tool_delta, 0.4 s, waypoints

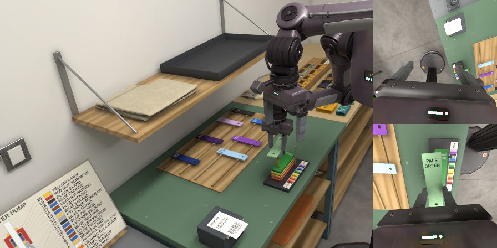R 266 760 1158, -1 100 0, 85 1 -52, 39. L 200 464 791, 0 100 0, -45 0 89, 110. Base. Camera 909, -6 47 88, 99 13 0

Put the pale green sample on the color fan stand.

R511519509499500513461 L501500500 B500500500
